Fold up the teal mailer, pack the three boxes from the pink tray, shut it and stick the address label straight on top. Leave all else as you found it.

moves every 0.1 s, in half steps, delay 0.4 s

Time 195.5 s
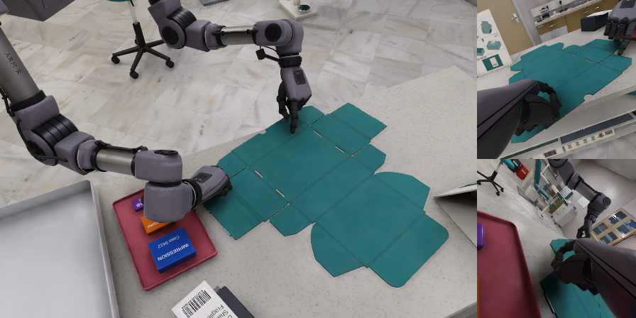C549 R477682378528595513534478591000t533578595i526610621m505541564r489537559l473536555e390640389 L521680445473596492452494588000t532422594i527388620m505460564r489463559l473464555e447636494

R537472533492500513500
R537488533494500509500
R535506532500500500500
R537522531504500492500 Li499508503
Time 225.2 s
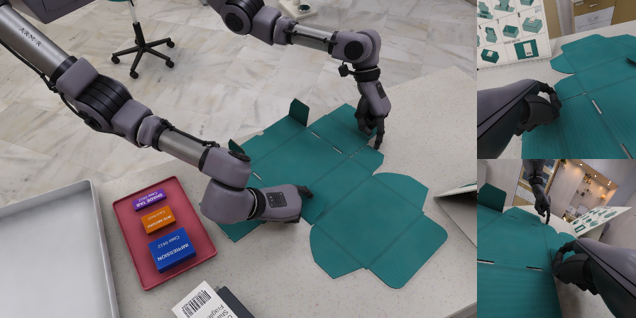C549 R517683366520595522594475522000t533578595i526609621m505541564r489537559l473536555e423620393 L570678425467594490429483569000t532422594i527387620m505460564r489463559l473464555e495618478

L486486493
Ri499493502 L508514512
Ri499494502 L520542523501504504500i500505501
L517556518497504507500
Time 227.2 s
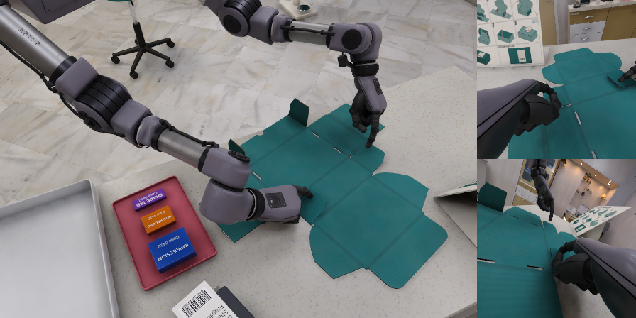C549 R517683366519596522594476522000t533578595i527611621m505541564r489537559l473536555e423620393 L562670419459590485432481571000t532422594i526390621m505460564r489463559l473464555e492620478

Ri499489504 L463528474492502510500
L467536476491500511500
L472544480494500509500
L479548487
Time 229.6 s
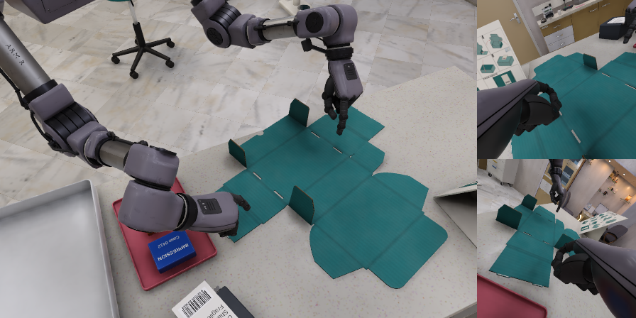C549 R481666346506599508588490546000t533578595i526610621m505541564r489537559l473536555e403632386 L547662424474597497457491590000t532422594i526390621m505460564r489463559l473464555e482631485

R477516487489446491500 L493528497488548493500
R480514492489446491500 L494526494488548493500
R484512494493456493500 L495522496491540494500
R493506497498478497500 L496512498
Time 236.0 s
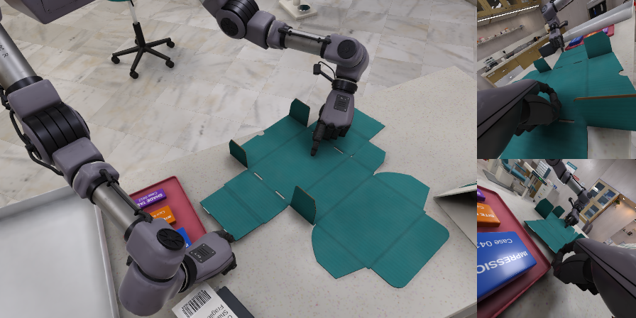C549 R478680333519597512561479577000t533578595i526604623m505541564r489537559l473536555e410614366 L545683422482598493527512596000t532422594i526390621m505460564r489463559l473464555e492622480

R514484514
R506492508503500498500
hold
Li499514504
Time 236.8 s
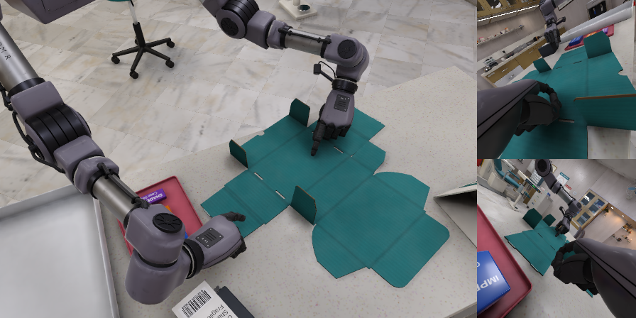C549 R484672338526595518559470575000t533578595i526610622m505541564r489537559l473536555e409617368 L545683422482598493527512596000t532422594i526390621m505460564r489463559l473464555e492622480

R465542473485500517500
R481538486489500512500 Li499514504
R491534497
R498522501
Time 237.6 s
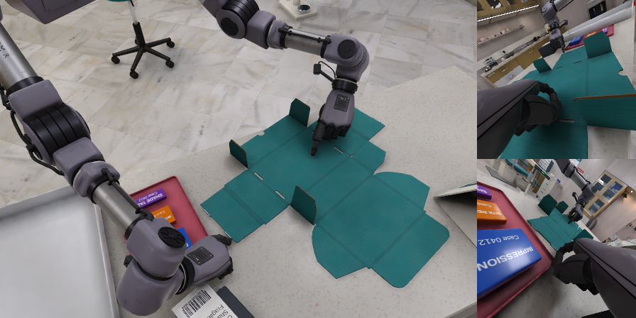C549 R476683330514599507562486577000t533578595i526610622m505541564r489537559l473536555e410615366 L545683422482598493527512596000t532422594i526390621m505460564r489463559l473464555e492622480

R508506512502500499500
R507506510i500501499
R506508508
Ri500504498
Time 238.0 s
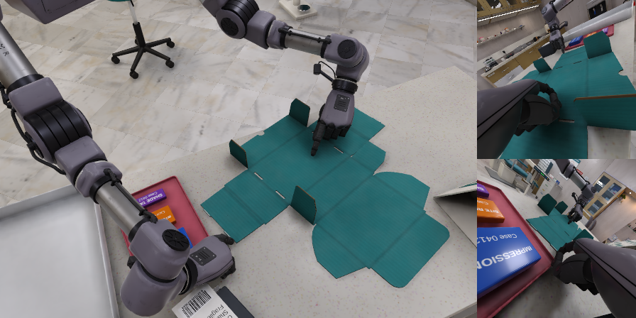C549 R477683331515598509562484577000t533578595i526609622m505541564r489537559l473536555e412613366 L545683422482598493527512596000t532422594i526390621m505460564r489463559l473464555e492622480

Ri500503499
hold
R504504507
R504500507i500504499
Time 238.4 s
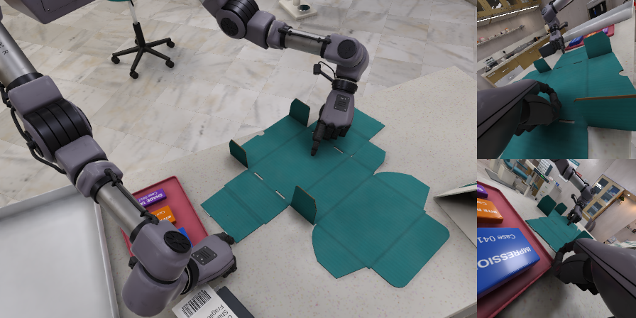C549 R478684332515598510561482577000t533578595i526607622m505541564r489537559l473536555e412612365 L545683422482598493527512596000t532422594i526391622m505460564r489463559l473464555e492622480

R504494507 Li499513504
R503492505i501506498
R503492505i501508497 Li499513504
R503490505i501509497
R504488507i501510496
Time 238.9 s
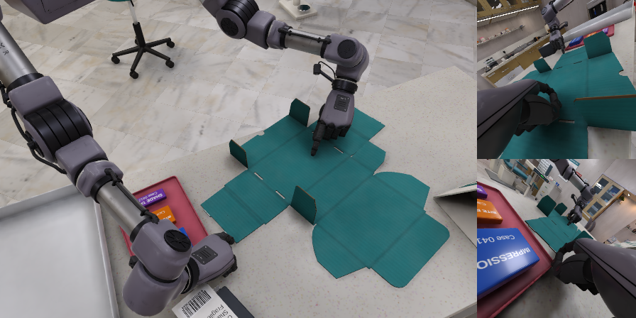C549 R478683332515598510561483577000t533578595i526606622m505541564r489537559l473536555e412612366 L545683422482598493527512596000t532422594i526390621m505460564r489463559l473464555e492622480

R504486507
R506484508i501511496
R506484508 Li499512503
R507488510
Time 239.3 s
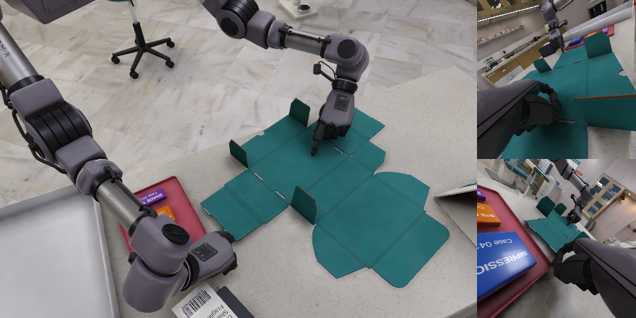C549 R478681332515598509562484577000t533578595i526606623m505541564r489537559l473536555e411615367 L545683422482598493527512596000t532422594i526390622m505460564r489463559l473464555e492622480

Ri501513495
R506500508i501513494
Ri502514494
Li499511503
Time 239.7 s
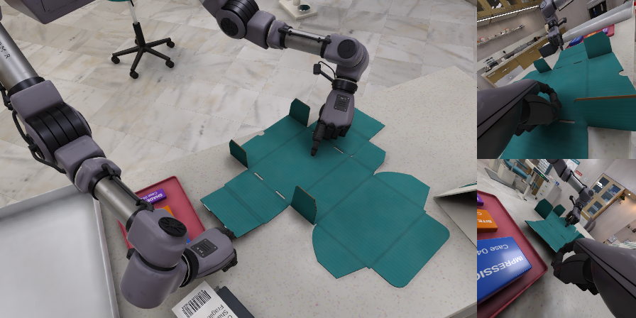C549 R478678332515599509562484577000t533578595i526607622m505541564r489537559l473536555e410616368 L545682422482598493527512596000t532422594i526391622m505460564r489463559l473464555e492622480

R507500510
R509492513i501514494
R513486516
R514486517
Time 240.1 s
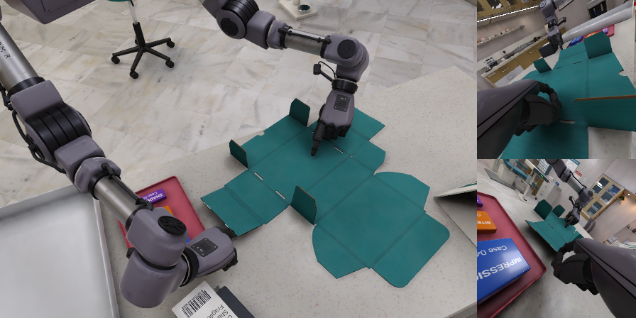C549 R478677332515598509562484577000t533578595i526608622m505541564r489537559l473536555e410616368 L545682422482598493527512596000t532422594i526391621m505460564r489463559l473464555e492622480

R515488519
R513490520i502513493
R513492520i502513493 Li499510503
R514494522
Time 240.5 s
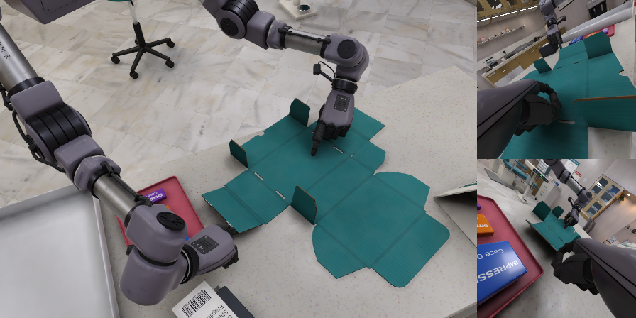C549 R480674333515598509561483577000t533578595i526610622m505541564r489537559l473536555e410617368 L545682422482598493527512596000t532422594i526391621m505460564r489463559l473464555e492622480

R514494522
R513496523i501505498 Li499509504
R508498519i500501500
R502502513
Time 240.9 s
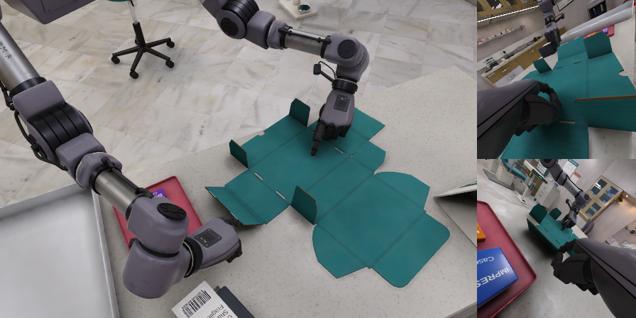C549 R482670334516598510562482577000t533578595i527617618m505541564r489537559l473536555e410617369 L545682422482598493527512596000t532422594i526391621m505460564r489463559l473464555e492622480

R498506508498498501500 Li499508503
Ri500499501 Li499509503
Ri500498501
R493506504
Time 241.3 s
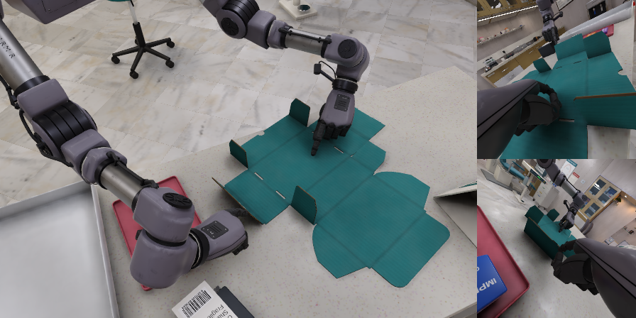C549 R484669337516598510562482576000t533578595i528620617m505541564r489537559l473536555e411618371 L545683422482598493527512596000t532422594i526389622m505460564r489463559l473464555e492622480

R483504497498500504500i500496502
R473500489494500506500
R461496495494498506500i500496502 Li499509502
R456494506494498506500i500497501
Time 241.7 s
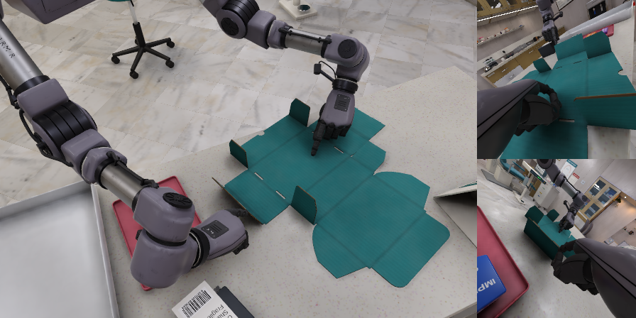C549 R484669337516598510562482577000t533578595i527618618m505541564r489537559l473536555e411618371 L545683422482598493527512596000t532422594i526389622m505460564r489463559l473464555e492622480

R468498509i500495501
Ri500497501 Li499511503
R497500499
Li499512504
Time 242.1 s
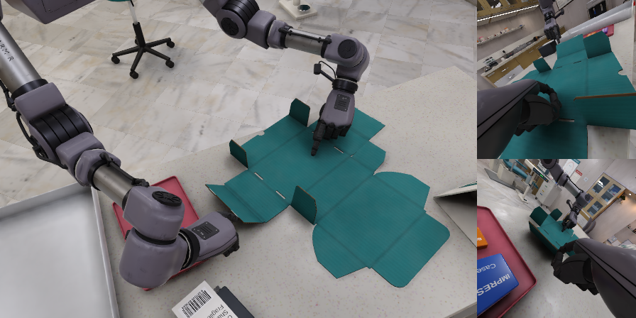C549 R477668336513599507562487578000t533578595i527613621m505541564r489537559l473536555e406622372 L545683422482598493527512596000t532422594i527389621m505460564r489463559l473464555e492622480

R502500506501504502500 L496508505509498499500i499512504
R522498533503520505500 L506478506510488501500
R548496564504534509500 L517446508512474504500
R564498582504536509500 L523446509514460507500i500502501
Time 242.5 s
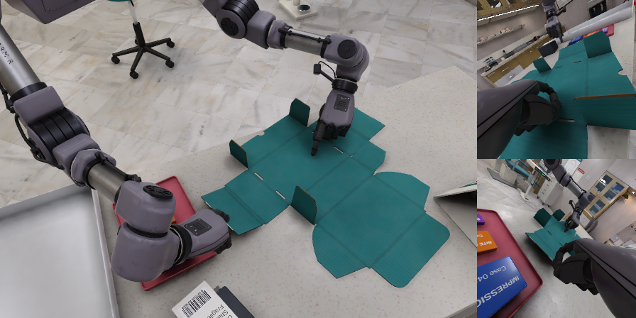C549 R476668336512599506562488578000t533578595i526610621m505541564r489537559l473536555e405623372 L545683422482598493527511596000t532422594i527389621m505460564r489463559l473464555e492622480

R573502577503532508500 L523468506514450510500i501493498
R574510568502520506500 L521484498512446511500i501491497
R578518563501508502500 L523490499512444511500
R580526559 L525488498512446511500i500496499
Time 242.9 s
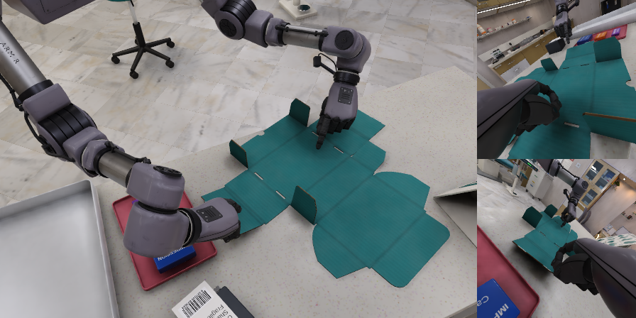C549 R482667345508599507574489566000t533578595i526610622m505541564r489537559l473536555e407626379 L547675424480598496514507599000t532422594i525400624m505460564r489463559l473464555e491623482

R575536556 L524488493512446511500
R549548534 L525490491512446511500
R521560513 L526490488512446511500
R506554501 L526490485512446511500
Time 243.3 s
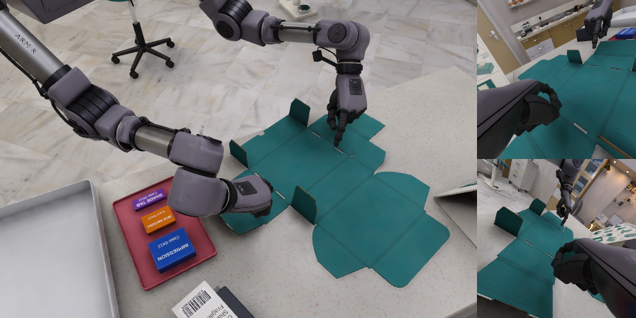C549 R501671361506600508582491556000t533578595i526610622m505541564r489537559l473536555e420624394 L552671424472596496469495595000t532422594i526391621m505460564r489463559l473464555e488626484

R501542497 L531492484512448511500
R499522498 L538502496507460510500
L541514511503474508500
L544526531500486507500
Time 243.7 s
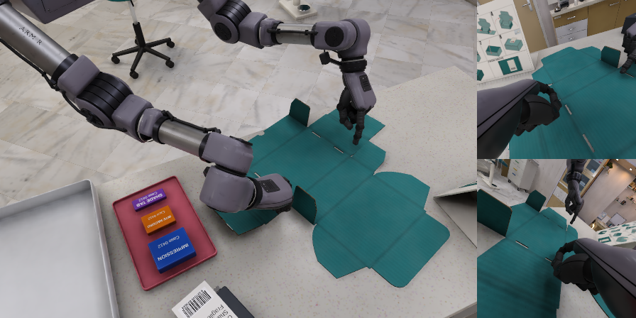C549 R508682366506600508582491556000t533578595i526610622m505541564r489537559l473536555e425619394 L558669421466594492435483574000t532422594i526390622m505460564r489463559l473464555e487626480

R499512503i499495502 L545534535496496505500
L528538524493500507500
Ri499494502 L507536507491500508500
L496524498491500508500
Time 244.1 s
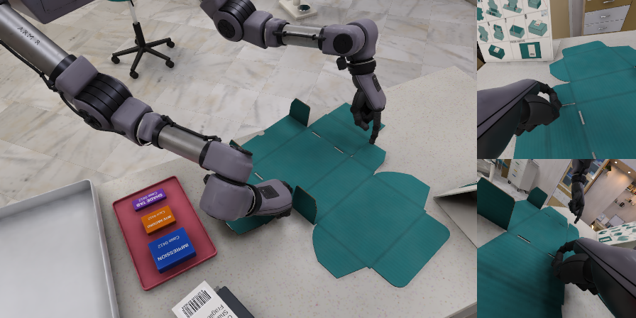C549 R508683366508599509582488556000t533578595i527613620m505541564r489537559l473536555e424619393 L566672423461591487422475558000t532422594i526390622m505460564r489463559l473464555e492620477

Ri499494502 L492510496492500510500
L486508493493500512500i500499499
Ri499494502 L483506489495500511500
Ri499494503 L487502494497502507500i500501500
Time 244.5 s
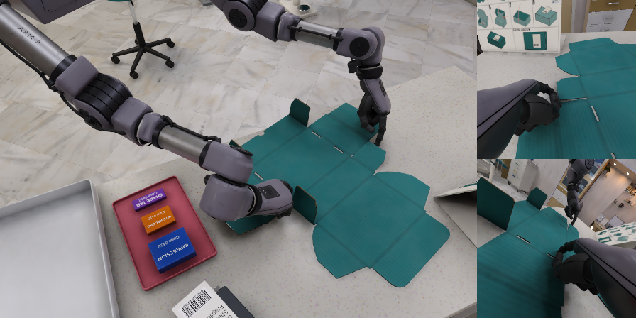C549 R508683366509599509582488556000t533578595i527612620m505541564r489537559l473536555e424619392 L570678425456588481423475559000t532422594i526390622m505460564r489463559l473464555e498614477

L489496498499502506500i500502501
L492490498i500503501
L493484497
Ri499493503 L492482496i500503501
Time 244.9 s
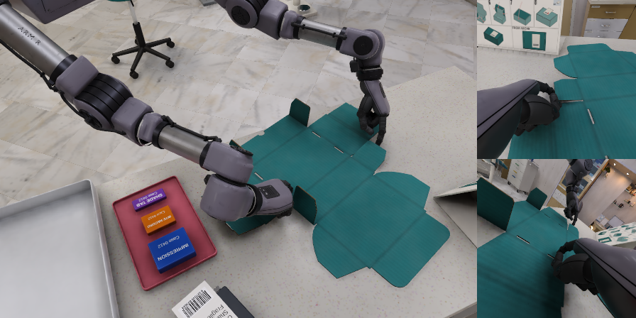C549 R508683366509599509582488556000t533578595i527611620m505541564r489537559l473536555e424619392 L568678423452584476425474560000t532422594i527388620m505460564r489463559l473464555e499613477

L491482494
L487482492
Ri499494502 L482482488503500498500
L478480481508500490500
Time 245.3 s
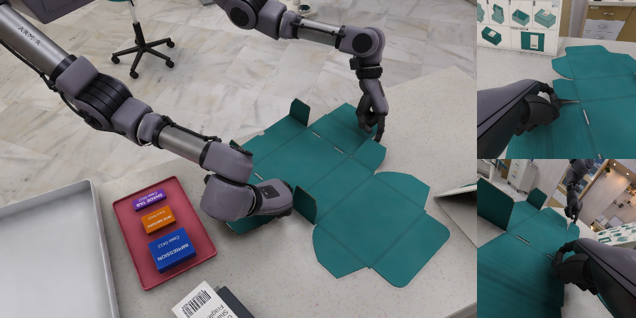C549 R508683366509599509582488556000t533578595i527611621m505541564r489537559l473536555e424619392 L566675423450584477425473560000t532422594i526390621m505460564r489463559l473464555e498615478

L474482479511502488500
Ri499494502 L481488486509502492500
Ri499493502 L492496496i500501501
hold
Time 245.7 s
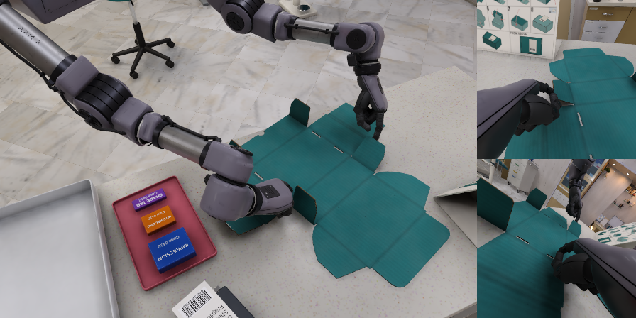C549 R509683366509599509582487556000t533578595i526610621m505541564r489537559l473536555e424619392 L564670420453586479424474559000t532422594i526390621m505460564r489463559l473464555e494619478

Ri499492502
hold
Ri499492503 L491492494502508492500
Ri499491503 L477482484507518481500
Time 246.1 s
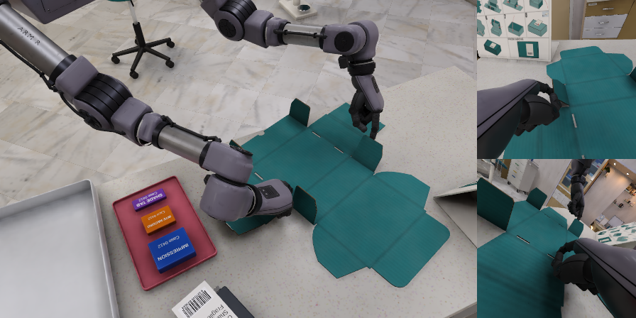C549 R508683366509599509582487556000t533578595i527611621m505541564r489537559l473536555e424619392 L562669419457588482423474559000t532422594i526390622m505460564r489463559l473464555e491621477

Ri499491503 L466484474507520481500i500499500
L464492471504518488500
L466506470498512497500i500499499
L466520470492504506500i500501500
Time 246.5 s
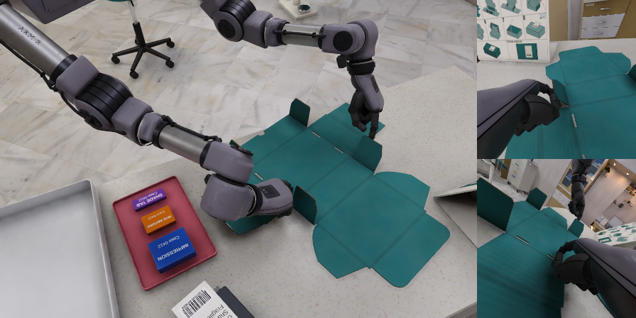C549 R509683366509599509582487556000t533578595i526610621m505541564r489537559l473536555e424619392 L560667417462591487426478563000t532422594i526391622m505460564r489463559l473464555e488623476

Ri499490504 L466532474491500511500i500500499
L469538475492500510500
L474546479494500506500
Ri499491503 L480550484
